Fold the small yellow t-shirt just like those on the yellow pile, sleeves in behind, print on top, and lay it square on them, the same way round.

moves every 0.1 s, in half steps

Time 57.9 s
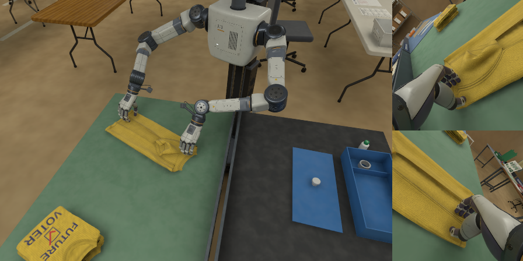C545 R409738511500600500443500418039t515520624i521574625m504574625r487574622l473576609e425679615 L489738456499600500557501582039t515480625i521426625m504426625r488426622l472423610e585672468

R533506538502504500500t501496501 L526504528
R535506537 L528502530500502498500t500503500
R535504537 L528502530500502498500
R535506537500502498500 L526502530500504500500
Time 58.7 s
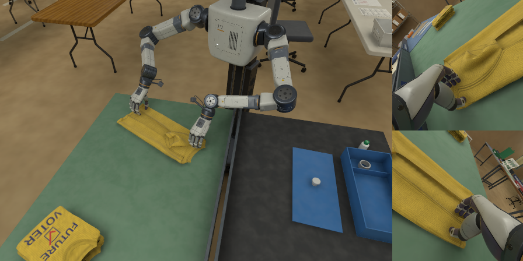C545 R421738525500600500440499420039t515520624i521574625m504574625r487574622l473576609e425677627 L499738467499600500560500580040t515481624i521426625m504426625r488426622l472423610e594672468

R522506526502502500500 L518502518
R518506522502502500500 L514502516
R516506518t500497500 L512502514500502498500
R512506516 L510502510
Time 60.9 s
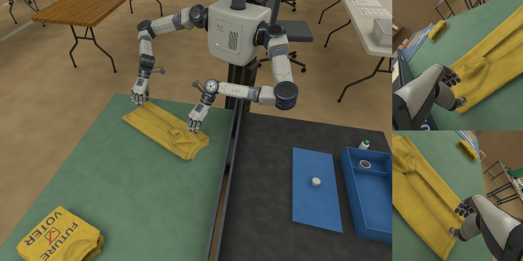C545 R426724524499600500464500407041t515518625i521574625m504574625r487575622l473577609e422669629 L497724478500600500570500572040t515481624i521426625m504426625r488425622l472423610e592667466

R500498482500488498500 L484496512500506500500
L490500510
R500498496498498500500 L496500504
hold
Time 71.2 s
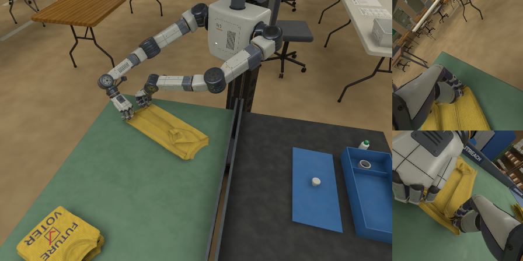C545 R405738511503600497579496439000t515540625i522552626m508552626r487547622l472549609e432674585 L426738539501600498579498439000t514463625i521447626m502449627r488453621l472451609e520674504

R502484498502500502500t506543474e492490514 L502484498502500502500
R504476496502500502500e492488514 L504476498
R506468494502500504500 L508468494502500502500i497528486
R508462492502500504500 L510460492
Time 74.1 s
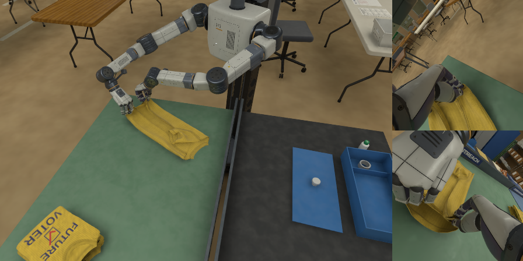C545 R406728511501600500579500439000t516540625i522552626m508552626r487547622l472549609e428671589 L427728538500600500579500439000t514461625i522447626m502449627r488453621l472451609e522670498

R484538510 L486538512
R488532508500500502500 L488532510
R492526506 L492526506
R494520506 L494520504
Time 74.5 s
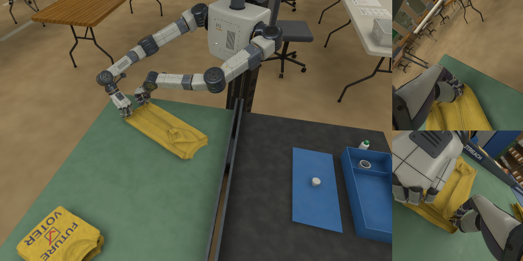C545 R404734512500600500579500439000t516540625i522553626m508552626r487547622l472549609e430673587 L425734539500600500579500439000t514461625i522447626m502449627r488453621l472451609e520673504

R496516504 L496516504
R496510502 L496510504
hold
hold
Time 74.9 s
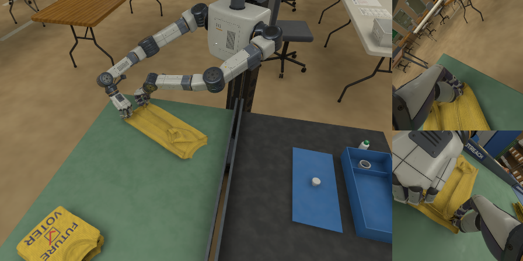C545 R403736513500600500579500439000t516540625i522553626m508552626r487547622l472549609e430673586 L424737540500600500579500439000t514461625i522447626m502449627r488453621l472451609e520674506

hold
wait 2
L500498500
Le500494496
hold
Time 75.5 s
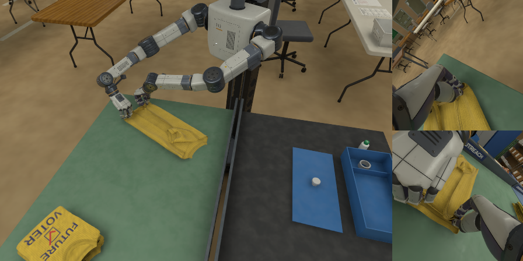C545 R403736513500600500579500439000t516540625i522553626m508553626r487547622l472549609e430673586 L424736540500600499579500439000t514461625i522447626m502449627r488453621l472451609e520674506

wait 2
Rt505542475i497477488m497486493 Lt507457475l500499500
Rt503530484i498486493m497493495r500506501l499506501 Lt505469484i498517492m502507494r499494501l499494501
Rt500504496i499507499m497506498r499514501l498513501 Lt502495496i499496499m502492498r499483502l498486501
Rt500484500i499517500m498512499r499522501l499520501 Lt501515500i499484499m501483499r500479501l499479501
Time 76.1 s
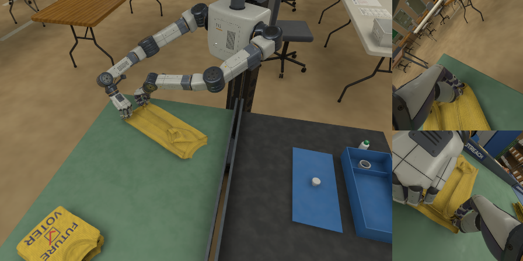C545 R403736513500600500579500439000t515541624i522555626m506554625r487552622l471554610e430673587 L424736540500600500579500439000t514460624i521445627m502446626r487447622l471445610e520674505

Rt500480500i499518499m498518500r500515500l501519499 Lt501520500i499482499m501485499r500486500l501482499
Rt500479501i499515499m498516500r501509499 Lt500522501i500483498m501485499r501491499
R500498500t500491500i500505499m499508500r501506499l501506499 Lt500509500i500493499m501493499r501494499l502494499
Rt500498500i500500501 Lt500501500i501500500
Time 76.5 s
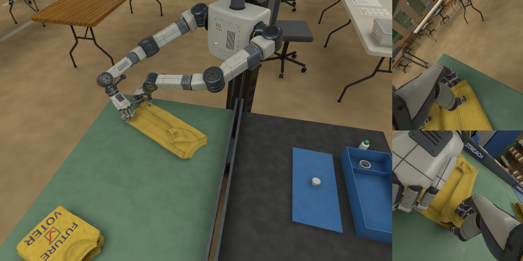C545 R403736513500600500579500439035t515522624i521572625m504572625r487568622l472573609e430673587 L424736540500600500579500439036t515479624i521427625m504429625r487431622l472428609e520674505

Li500502501r500498500
Lm500501500
R498500502 L498500500
L498498502
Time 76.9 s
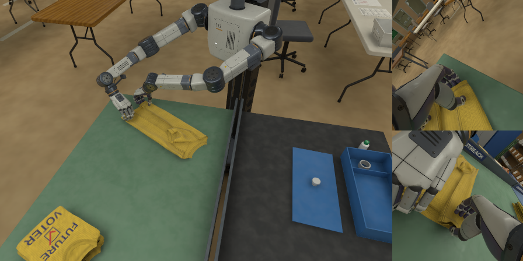C545 R403736513500600500579500439035t515522624i521571626m504572625r487572622l472574609e430673587 L424736540500600500579500439035t515478624i521428626m504428625r488428622l473426609e519674506

hold
hold
hold
R500494500 L500494500
R500488500e494490506 L500488500
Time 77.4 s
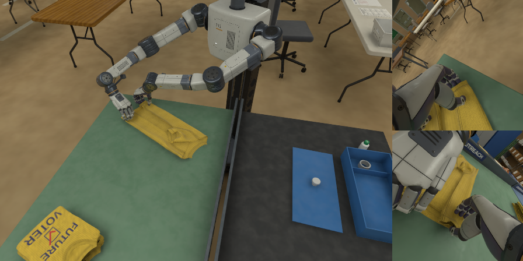C545 R403736513500600500579500439035t515522624i521571626m504572625r487572622l472574609e430673587 L424736541500600500579500439035t515478624i521428626m504429625r487428622l473426609e519673506

R500480500 L500480500
R500476500 L500476498
R504476498 L504476496
R508480494 L508482494
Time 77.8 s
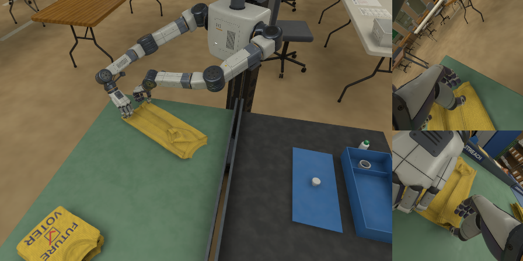C545 R403732513500600500579500439035t515522624i521571626m504572625r487572622l472574609e429671589 L424731540500600500579500439035t515478624i521428626m504429625r487428622l473426609e520671504

R512488490 L512488492
R512494490 L512494490
R508498494
hold
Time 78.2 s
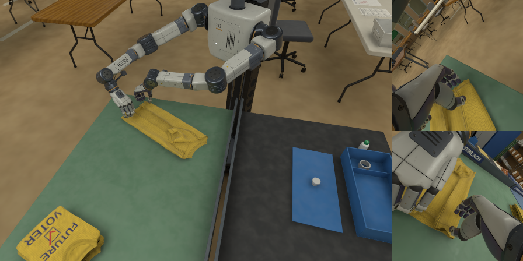C545 R405730511500600500579500439035t515522624i521571626m504572625r487572622l472574609e428671589 L426730538500600500579500439035t515478624i521428626m504429625r487428622l473426609e521671500

hold
hold
hold
R502502498498500498500t500497500i500503499m500503500r500503500l500503500 L504502498502500502500t500503500i500497500m500497500r500497500l500497500
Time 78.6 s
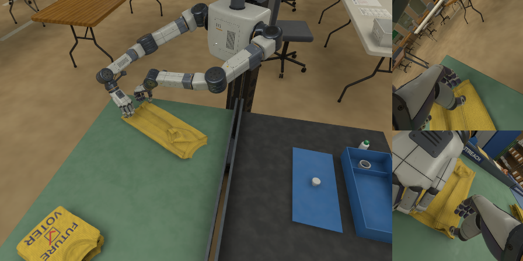C545 R405730511500600500579500439035t515522624i521571626m504572625r487572622l472574609e428671589 L426730539500600500579500439035t515478624i521428626m504429625r487428622l473426609e521671501

R504506498498500496500 L506506496
R506512496l500503500 L506512494502500502500
R506518494 L506516496
R506524496 L504522496
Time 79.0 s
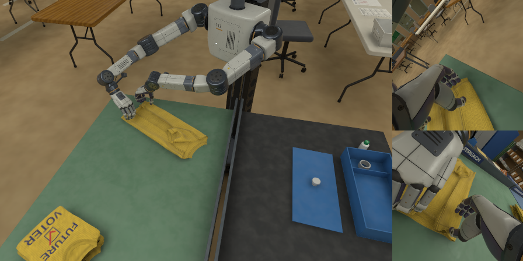C545 R406732510501600499579498439040t515519624i521574625m504575625r487575622l472577609e429672588 L427732538499600501579502439040t515481624i521425626m504426625r487425622l473423609e523673499

R504526498 L502526498
R500526500 L502528500
R498524500 L500526502
R500520500 L500520500
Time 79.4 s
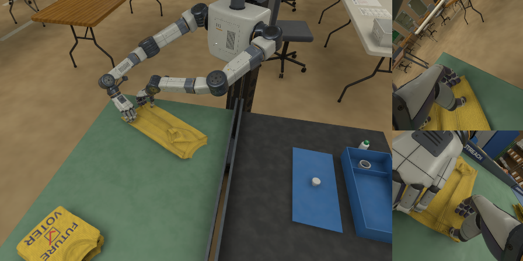C545 R406738510502600499579498439040t515519624i521574625m504575625r487575622l472577609e431674586 L427738538499600501579502439040t515481624i521425626m504426625r487425622l473423609e523676501

R500514500 L500514500
R500508500
Lm500499501
Rt500501501i500501501m500500501
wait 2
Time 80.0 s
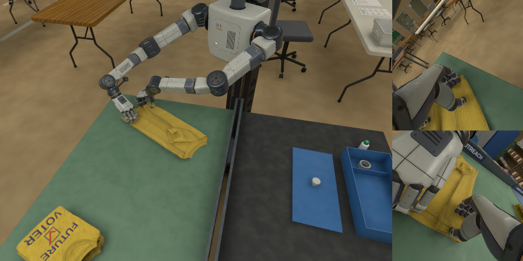C545 R407738510501600499579499439041t515518625i521575626m504575626r487575622l472577609e431674585 L427738538498600501579502439040t515481624i521425625m504426625r487425622l473423609e523676501

Rt499506500i500494500m500495500r500495500l500495500 Lt500495500i500505500m500505500r500506500l500505500
Rm500494500
Rt500507500i500493500r500495500l500495500 Li500505500m500505500
Rt500506500i500494500m500494500r500495500l500495500 Lt500496500i500506500m500505500r500506500l500505500
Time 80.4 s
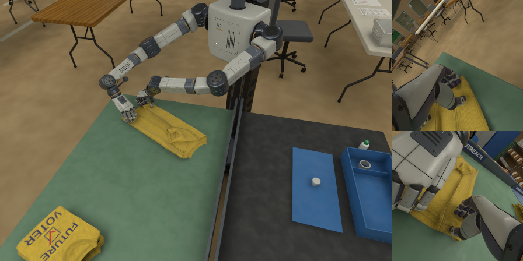C545 R406738510501600499579499439032t515522625i521568626m504569626r487570622l472572609e431674585 L427738538498600501579502439032t515478624i521430626m504431625r487431622l473428609e523676501

Rt500506500i500494500m500494500r500495500l500495500 Lt500496500i500506500m500505500r500506500l500505500
Rt500507500i500493500m500494500r500495500l500495500 Lt500496500i500506500m500505500r500506500l500505500
Rt500508499i500493499m500494499r500495500l500495500 Lt500495500i500506500m500505500r500506500l500505500
Rt500508499i500493499m500494499r500495500l500495500 Lt500495500i500506500m500505500r500506500l500505500
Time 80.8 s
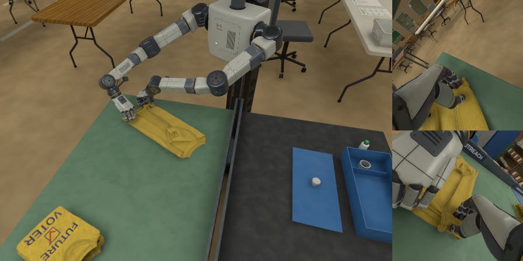C545 R406738510501600499579499439019t515528625i521561626m504562625r487563622l472566609e431674585 L427738538498600501579502439022t515474624i521436626m504437625r487439622l473434609e523676501

Rt500507499i500493499m500494499r500495500l500494500 Lt500495500i500506500m500505500r500506500l500505500
Rt500506500m500495500r500495500l500494500 Lt500495500i500507500m500505500r500506500l500505500
Rt500506500i500495500m500496500r500495500l500494500 Lt500494500i500507499m500505500r500506499l500505500
Rt500506500i500495500m500496501r500495500l500494500 Lt500494500i500507499m500505500r500506499l500505500
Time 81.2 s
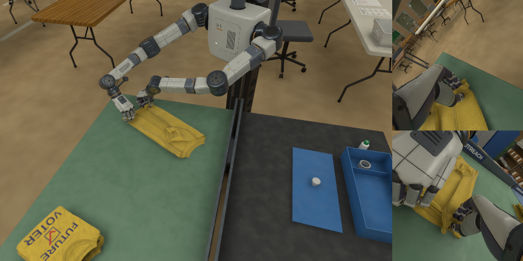C545 R406738510501600499579499439010t514531625i521556626m504557625r487557622l472558609e431674585 L427738538498600501579502439011t515469625i521444626m504443625r487446622l472441609e523676501

Rt501502499i500494500m500495500r500495500l500494500 Lt500494500i500507499m500505500r500506500l500505500
Ri500493499m500494500r500495500l500494500 Lt501493500m500505500r500505500l500505500
Ri500492498m501493499r500494500l500494500 Lt501497499i500506499m500505500r500505500l500505500
Rm501493499r500494500 Li500507499m500506500l500505500
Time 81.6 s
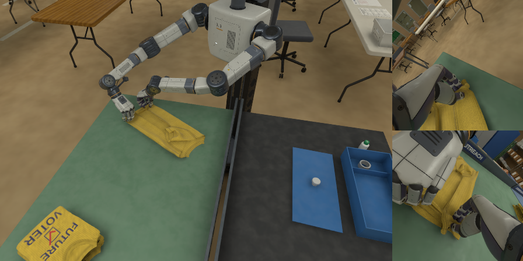C545 R407738510501600499579499439007t515530625i521551626m504552626r487551622l472551610e431674585 L427738538498600501579502439006t515469626i521447626m504447626r487451622l472447609e523676501

Rt501508499i500496499m500498499r500495500 Lm500506499l500505500
Rt502525492i498488495m500494496 Lt501490498i500504499m500502499
Rt505539482i497479490m501490494 Lt502472491i499511495m500505496
Rt506545476i497475487m501487493 Lt505457481i498518491m501509494
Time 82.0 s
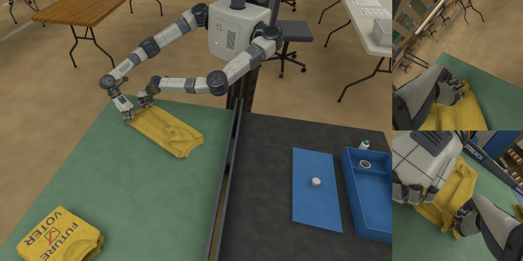C545 R407738510501600499579498439003t515533624i521551626m505551626r487548622l472549609e431674585 L427738538499600501579502439003t515467625i522449626m504449625r487452622l472451609e523676501

Lt506453475i497524487m501512493
Ri497475487
hold
hold
Ri497474487
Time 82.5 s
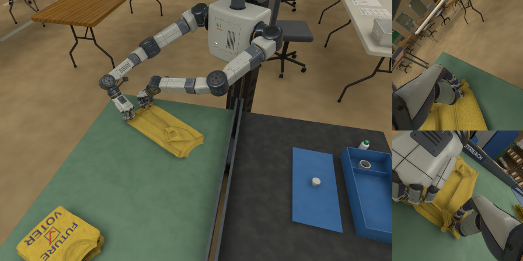C545 R407738510501600499579498439002t516534624i521551626m509551626r487547622l472549609e431674585 L428738538499600501579502439002t515465625i521448626m507449625r487452622l472451609e523676501

hold
R498504502 L498502498e498492496
R498498502m496486493 L500496498
R500488500 L500486498t506456475
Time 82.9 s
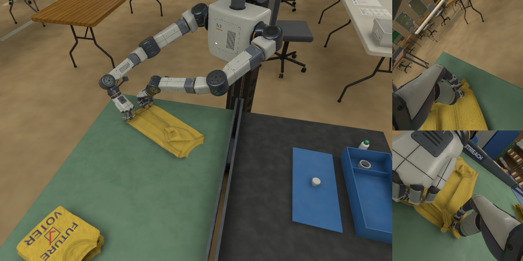C545 R407738510501600499579498439002t515533624i521550626m509551626r487547622l472549609e431674586 L428738538499600501579502439002t515465625i521448626m507449625r487452622l472451609e523675501

R502478498500500502500 L502478498498500498500
R504468496t506544476i497474486m497486492 L504468496
R506462496502500502500 L508464496
R510458492e490480510 L510458492
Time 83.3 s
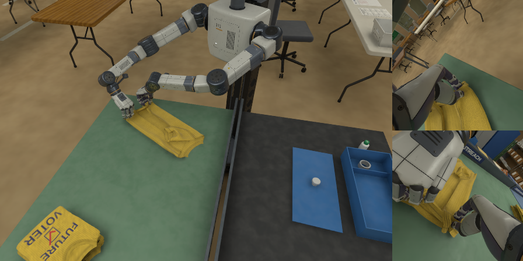C545 R407732510500600500579500439002t515534624i521551626m504551626r487547622l472549609e430673588 L428732537499600500579500439001t516465625i521448626m507449625r487452622l472451609e524672498

R514454490m501485492e488478510 L514454490
R518454488 L516452488
R518452486 L520452486
R520458484t506544476 L520456486
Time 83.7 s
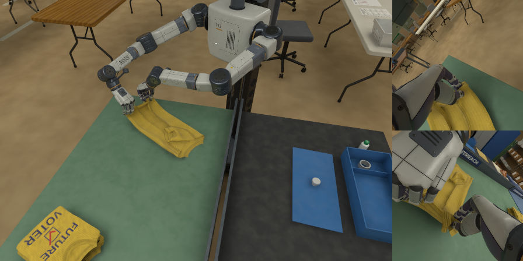C545 R410724508500600500579500439002t515534624i521551626m504551626r487547622l472549609e428669589 L431724535499600500579500439001t516465625i521448626m507449625r487452622l472451609e527667492

R520462484 L520462484
R520468486 L520470484
R516474488 L516474488
R512480490 L514480490500500498500
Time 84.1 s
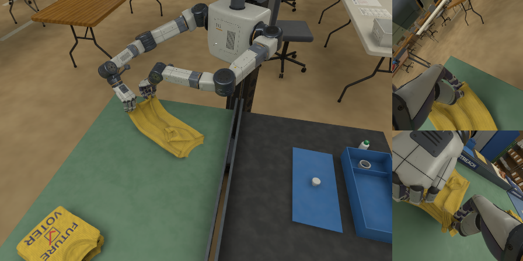C545 R414716504500600500579500439002t515534624i521551626m504551626r487547622l472549609e427667589 L435716531499600500579500439001t516465625i521448626m507449625r487452622l472451609e530664487

R512484490 L510484492
L506492494
hold
hold
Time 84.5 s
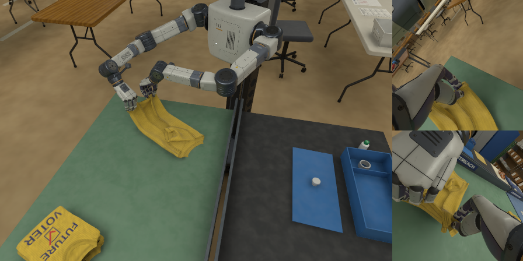C545 R416714503500600500579500439002t515534624i521551626m504551626r487547622l472549609e427666588 L437713530500600500579500439001t516465625i521448626m507449625r487452622l472451609e531663485

hold
R500500500
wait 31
R506492494 L506492494
R512484488 L512486488
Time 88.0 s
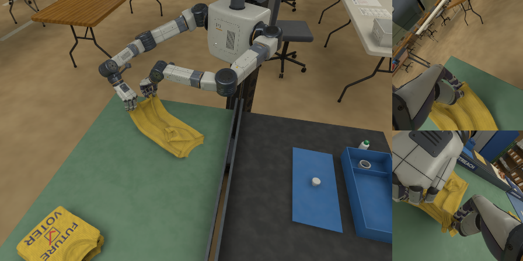C545 R417713502500600500579500439002t515534624i521551626m504551626r487547622l472549609e427666588 L437713530500600500579500439001t516465625i521448626m507449625r487452622l472451609e531663485

R518480482 L518480484e516484480
R522478480 L520480482
R524478480 L522478480
R526476478 L524478478
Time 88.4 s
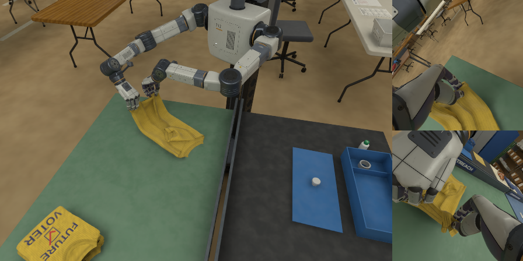C545 R421708498500600500579500439002t515534624i521551626m504551626r487547622l472549609e428665586 L442708526500600500579500439001t516465625i521448626m507449625r487452622l472451609e535661481

R530478474 L528478474
R534478468 L534478470
R539480463500500504500e508488476 L539480465502500502500
R543484461500500506500e508486476 L541484461504500504500
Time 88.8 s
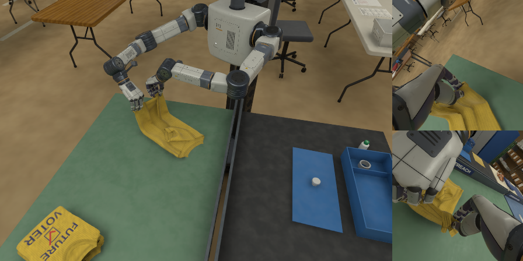C545 R428704492499600500579501439002t515534624i521551626m504551626r487547622l472549609e429663581 L449704519499600500579501439001t516465625i521448626m507449625r487452622l472451609e542659475

R549486459500500508500e510486472 L547486457504500504500
R553486455500500510500 L553488455504500504500
R557490453500500510500 L557490453506500506500
R561496449500500510500 L559494449506500506500e576506469
